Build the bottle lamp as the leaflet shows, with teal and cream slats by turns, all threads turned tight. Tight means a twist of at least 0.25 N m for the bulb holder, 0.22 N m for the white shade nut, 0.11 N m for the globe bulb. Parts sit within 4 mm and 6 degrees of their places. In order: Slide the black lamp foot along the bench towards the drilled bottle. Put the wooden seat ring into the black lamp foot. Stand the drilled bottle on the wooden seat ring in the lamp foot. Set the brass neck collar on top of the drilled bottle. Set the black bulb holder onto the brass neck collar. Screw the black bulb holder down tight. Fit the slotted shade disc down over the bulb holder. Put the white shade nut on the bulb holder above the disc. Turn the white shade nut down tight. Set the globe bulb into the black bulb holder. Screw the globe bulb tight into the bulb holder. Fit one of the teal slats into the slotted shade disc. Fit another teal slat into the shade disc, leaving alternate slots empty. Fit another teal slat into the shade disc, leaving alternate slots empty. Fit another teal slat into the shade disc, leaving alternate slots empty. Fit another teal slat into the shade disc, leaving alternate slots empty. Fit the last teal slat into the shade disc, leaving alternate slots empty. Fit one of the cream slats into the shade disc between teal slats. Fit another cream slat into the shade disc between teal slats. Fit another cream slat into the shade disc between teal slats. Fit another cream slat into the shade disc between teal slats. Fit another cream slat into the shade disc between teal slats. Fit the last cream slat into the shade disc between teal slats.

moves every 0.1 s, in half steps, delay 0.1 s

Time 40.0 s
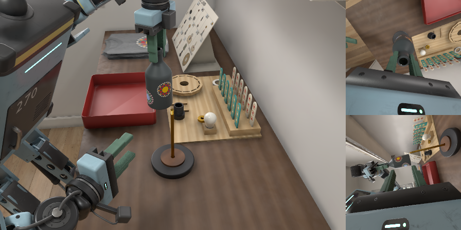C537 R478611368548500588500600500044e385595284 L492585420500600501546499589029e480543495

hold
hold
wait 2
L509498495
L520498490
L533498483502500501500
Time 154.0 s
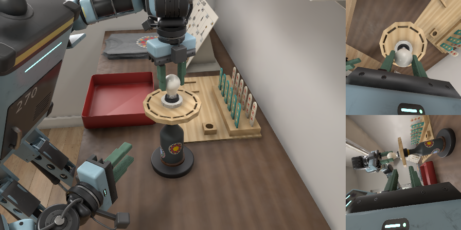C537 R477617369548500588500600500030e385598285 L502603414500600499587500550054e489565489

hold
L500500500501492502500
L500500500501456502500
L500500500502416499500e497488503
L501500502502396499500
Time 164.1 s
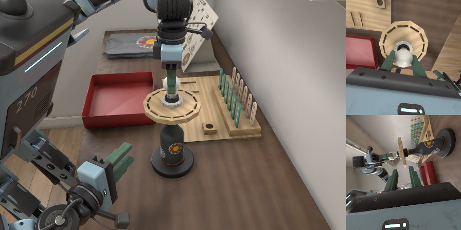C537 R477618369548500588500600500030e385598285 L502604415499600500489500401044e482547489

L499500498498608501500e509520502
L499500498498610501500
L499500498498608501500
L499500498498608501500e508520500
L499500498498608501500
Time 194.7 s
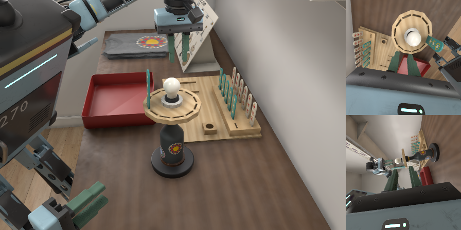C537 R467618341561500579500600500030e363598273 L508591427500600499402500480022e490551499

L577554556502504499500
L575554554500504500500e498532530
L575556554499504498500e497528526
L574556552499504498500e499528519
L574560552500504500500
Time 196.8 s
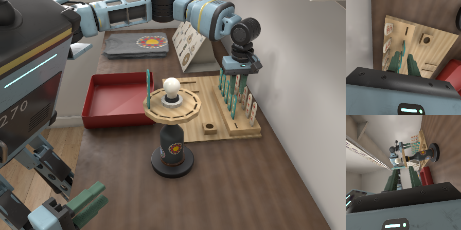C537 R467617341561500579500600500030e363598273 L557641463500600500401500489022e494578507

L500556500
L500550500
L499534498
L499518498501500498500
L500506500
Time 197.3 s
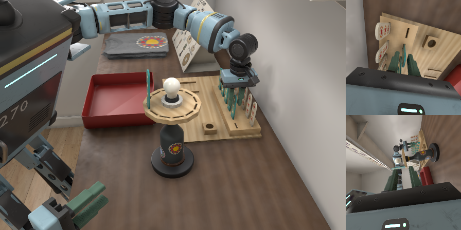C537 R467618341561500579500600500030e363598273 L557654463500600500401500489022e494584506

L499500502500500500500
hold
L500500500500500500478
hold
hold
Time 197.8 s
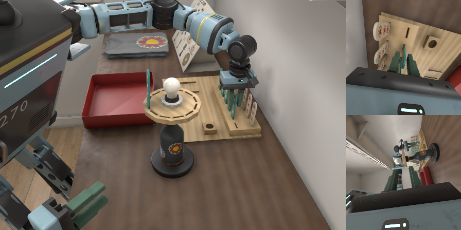C537 R467617341561500579500600500030e363598273 L557654464501600501401501489013e494584506

hold
hold
hold
L500484500e502488499
L500462500e501478502
L500438500e496474507
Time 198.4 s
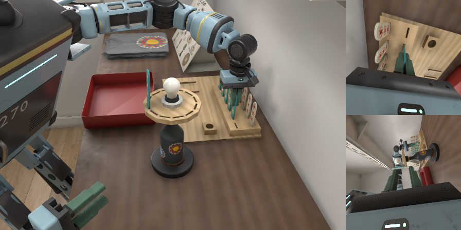C537 R467618341561500579500600500030e363598273 L557650464501600501401501489003e494582506

L495426497500498500500e492470510
L478430494500490500500e490468517
L457440487500482500500
L437448482500472500500
L423450475501466502500
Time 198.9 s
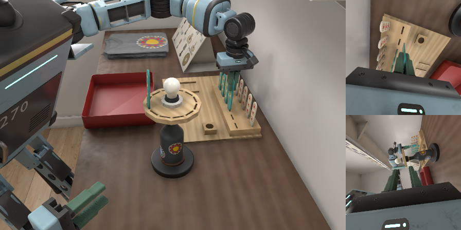C537 R467617341561500579500600500030e363598273 L549633461502600501403502477003e491574512

L416450473499464502500
L416452473499464502500
L414452473501462502500e481474522
L414452473501462502500
L416450473501464502500
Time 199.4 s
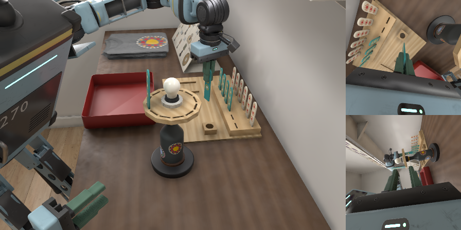C537 R467617341561500579500600500030e363598273 L526620453501600500416501445003e486569519

L416450471499464502500
L416450471499462502500
L414452473501462502500
L414452473501462502500
L416452471500462500500e495462491
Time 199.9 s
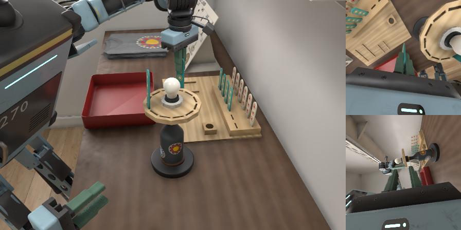C537 R467618341561500579500600500030e363598273 L503606446501600500440501420003e484563519

L416450471498464501500
L415450469499464502500
L417456460501466502500
L419462447501472502500
L429476430499482502500e510444431
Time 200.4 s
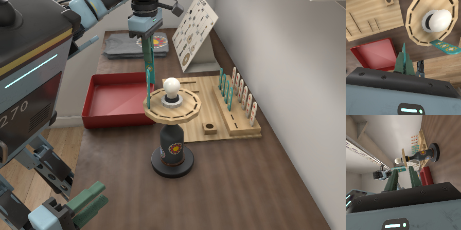C537 R467617341561500579500600500030e363598273 L483595437502600500466501406003e484553514

L442488414499490502500e522458411
L459496403e532478394
L478498394
L500500392
L519500395
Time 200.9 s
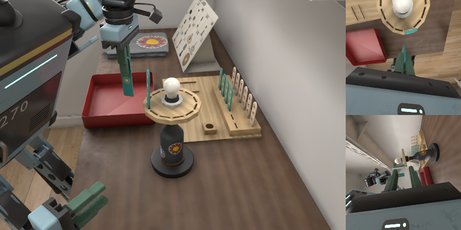C537 R467618341561500579500600500030e363598273 L472592410500600500472500404003e490543484

L543502406
L564504421
L578506442e506512455
L579506464
L567510496
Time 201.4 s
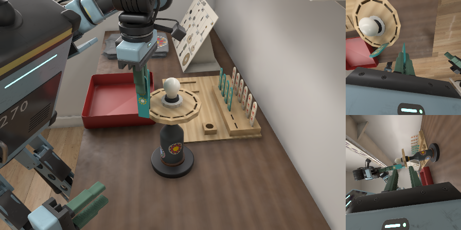C537 R467617341561500579500600500030e363598273 L487593392500600500472500404003e492545469

L552514523
L535512536
L519508532
L507504519
hold
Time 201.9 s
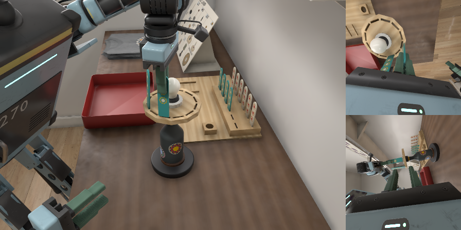C537 R467617341561500579500600500030e363598273 L497596398501600500472500404003e494549474

hold
hold
hold
L503502503
L503506505500498500500
L502508506
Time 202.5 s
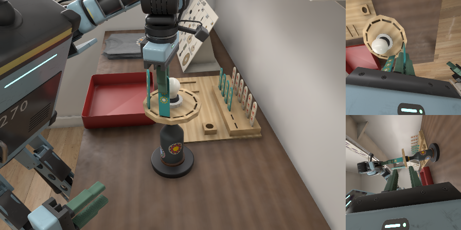C537 R467618341561500579500600500030e363598273 L497596398501600500472500404003e494549475

L501508502
L500508500
L500510500
L500514500
L500518500
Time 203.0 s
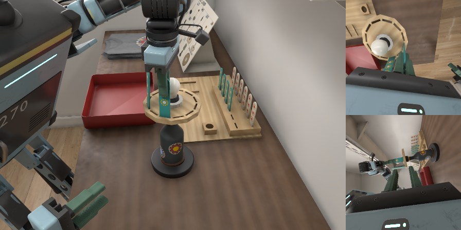C537 R467617341561500579500600500030e363598273 L497599399501600500473500404003e495550475

L500512500
hold
hold
L500500500
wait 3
L500500500500500500510
L500500500500500500505
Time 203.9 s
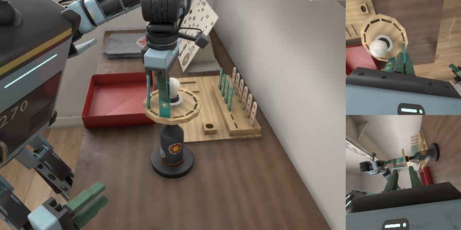C537 R467618341561500579500600500030e363598273 L497600399501600500473500404005e495551475

hold
hold
hold
hold
L500494500500500500512
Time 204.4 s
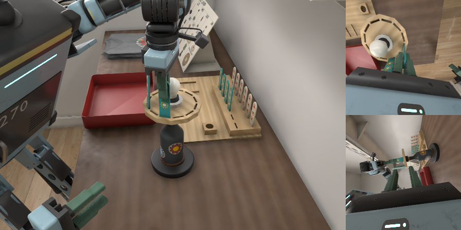C537 R467617341561500579500600500030e363598273 L497600399501600500473500404006e495551475

L500480500
L500462500
L500440500
L503434503500502500500
L509450510500506500500
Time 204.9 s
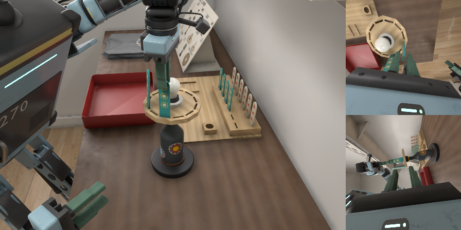C537 R467617341561500579500600500030e363598273 L497588399501600500472500404018e493547475

L519478524500510500500
L534506543500518500500e502510539
L544526556500526500504e506524552
L554538568500530500500e506534562
L560544575500532500500
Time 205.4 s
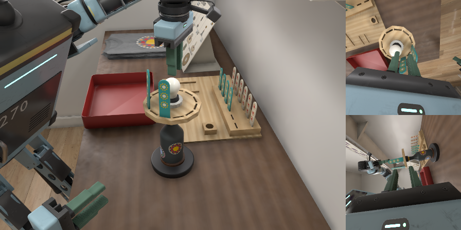C537 R467618341561500579500600500030e363598273 L507590411501600500455500411022e494551486

L560546577500534500500
L558546578500536500500
L560544577500534500500
L560544577502534499500e489528553
L560544577502534499500
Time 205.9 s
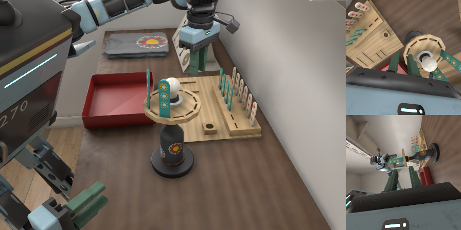C537 R467618341561500579500600500030e363598273 L521602430500600499431500427022e494560499

L560542577500536500500
L561544579500536500500
L560544577500534500500
L560544577500534500500
L560544577499534498500e490518523
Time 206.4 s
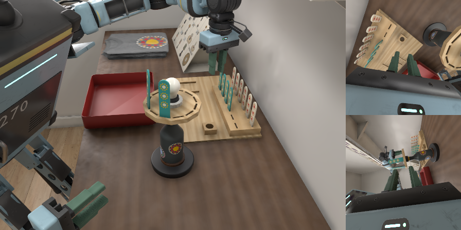C537 R467617341561500579500600500030e363598273 L537614452499600500412499453022e491569511

L560544575499534498500
L559544573501534498500
L556552570502532499500
L547556560500528500500
L532566541499518498500
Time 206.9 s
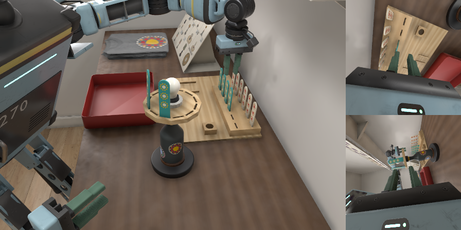C537 R467618341561500579500600500030e363598273 L553626472499600500402499482022e489575515

L516566523499510498500
L506552509e502512499
L502534501
L499514498
L499504498
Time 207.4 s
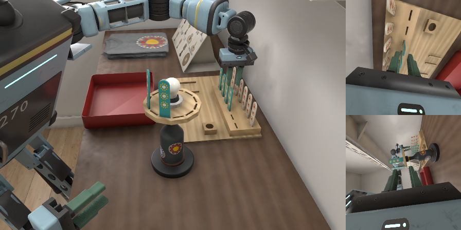C537 R467618341561500579500600500030e363598273 L556640476500600500401500489022e490580515

hold
hold
L500514500
L498532501502500499500
L498550501
L499558498
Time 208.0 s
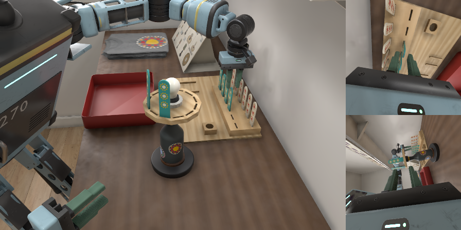C537 R467617341561500579500600500030e363598273 L556643476500600500401500489022e490581515

L500550500499500498500
L500534500
L498518501
hold
hold
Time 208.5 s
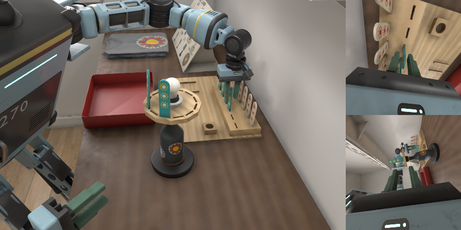C537 R467617341561500579500600500030e363598273 L555654476501600501401501489022e490586515

hold
L500500500500500500478
hold
hold
hold
hold
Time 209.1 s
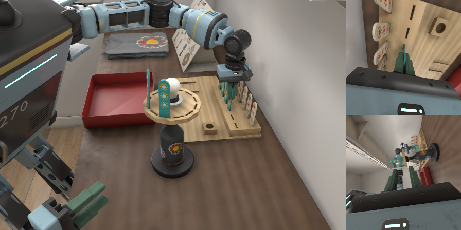C537 R467618341561500579500600500030e363598273 L555654476501600501401501489003e490586515

hold
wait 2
L500482500
L500462500
L500438500
L499424496500502500500e499466502
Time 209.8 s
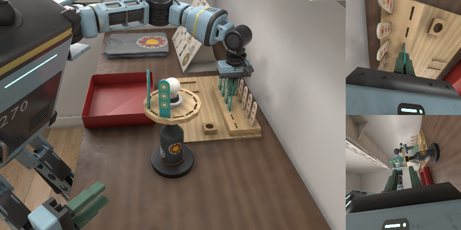C537 R467618341561500579500600500030e363598273 L555649476501600501401501489003e490584515

L492416479500508500500
L483416461502512501500
L475416447502516501500
L473418437500520500500
L469424432500524500500
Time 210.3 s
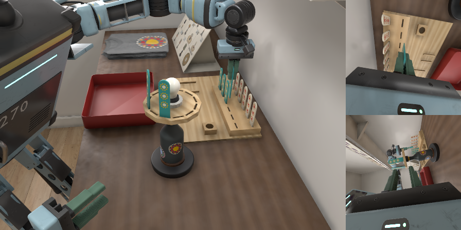C537 R467617341561500579500600500030e363598273 L551624465501600501400501501003e490574513

L465434424501526502500e514468467
L463446417501526502500e512468461
L461456409500528500500e515474457
L459470408500530500500e516480452
L458472406498532501500
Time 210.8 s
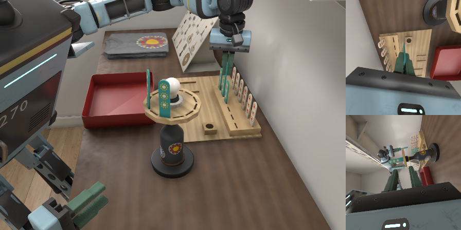C537 R467618341561500579500600500030e363598273 L541610442501600501404501527003e494567502

L458476406499532502500
L457476404501530502500
L457476404500530500500e512478430
L457474404498532501500
L459468408498530501500
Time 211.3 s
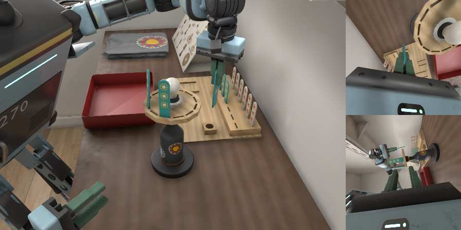C537 R467617341561500579500600500030e363598273 L530603416501600500416500554003e498562485

L460466413500528500500
L463462425500526500500
L465468441500522500500e494478448
L464482473498514501500e494484487
L459494501498508501500
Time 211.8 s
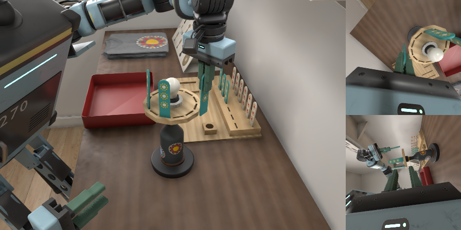C537 R467618341561500579500600500030e363598273 L521595398501600500429500570003e498558470

L466502520500504500500
L475506523
L485506514
hold
hold
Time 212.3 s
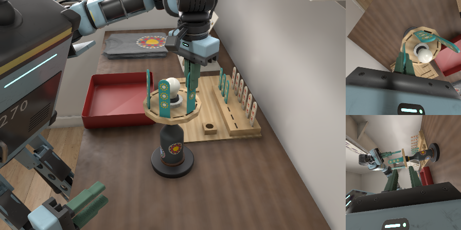C537 R467617341561500579500600500030e363598273 L514596402501600500431500572003e498558475

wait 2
L499502502
L497504505
L497508505498500501500
L499508502
L500508500
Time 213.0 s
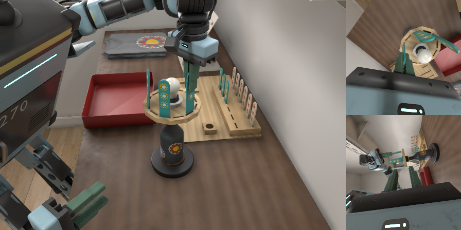C537 R467618341561500579500600500030e363598273 L513597403500600500431500572003e498558476

L499508498
L500514500
L500518500
hold
L500504500
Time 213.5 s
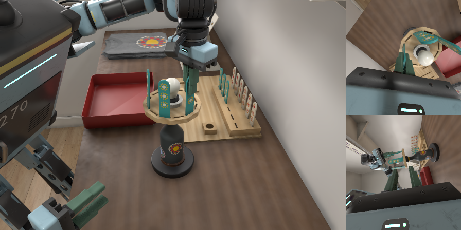C537 R467618341561500579500600500030e363598273 L513600403500600499431501572003e498560477

hold
hold
L500500500
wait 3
L500500500500500500510
L500500500500500500505
hold
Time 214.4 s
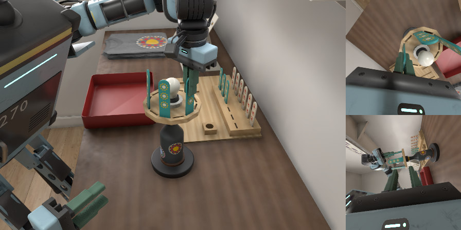C537 R467618341561500579500600500030e363598273 L513600403500600499431501572011e498560477

hold
hold
hold
L500494500500500500512
L500480500
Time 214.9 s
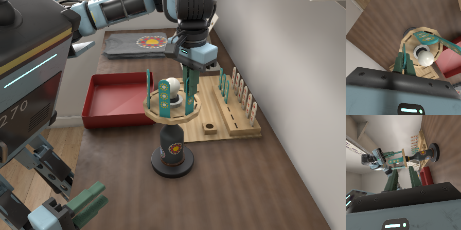C537 R467617341561500579500600500030e363598273 L513600403500600500431501572007e498560477

L500460500
L500438500
L499432504e488462493
L498452515500496500500e486460508
L494480533500492500500e487472530
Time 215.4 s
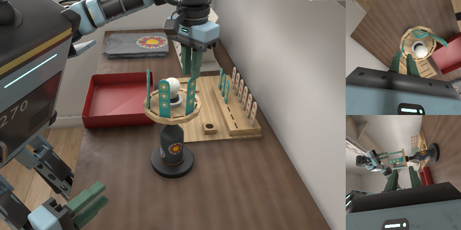C537 R467618341561500579500600500030e363598273 L513586404500600499430501571018e496553476

L492508556500488500500e493496558
L490530577500484500500e495516580
L490542592500478500500e490524594
L495546597501476502504e485532597
L503548596501476502500e480536594
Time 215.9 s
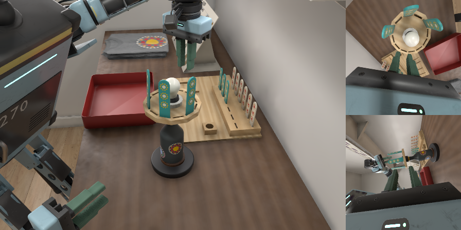C537 R467617341561500579500600500030e363598273 L510594425501600499419501559023e493556498

L511550594502476501500e475534585
L521552592502474501500e472536580
L529552592500474500500e468536575
L535552590500474500500
L540554587500474500500
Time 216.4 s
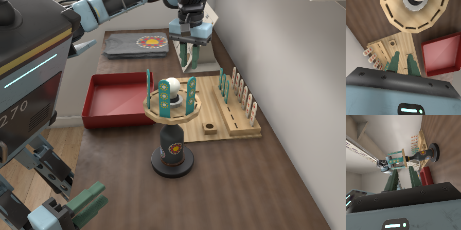C537 R467617341561500579500600500030e363598273 L516608450500600499407500538022e485566519

L545554583502474499500
L549552582502474499500
L554552579500474500500
L562552575500474500500
L568550569500474500500e494514510
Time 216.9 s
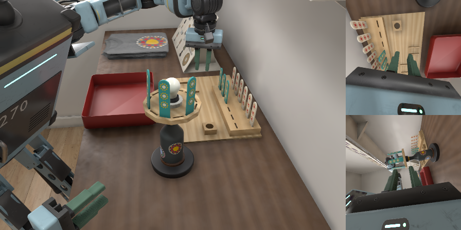C537 R467617341561500579500600500030e363598273 L528621470500600500401500516022e479573528

L574548559500476500500e505504497
L581546553501476498500
L580544545501478498500
L573540538500482500500
L557536528500486500500
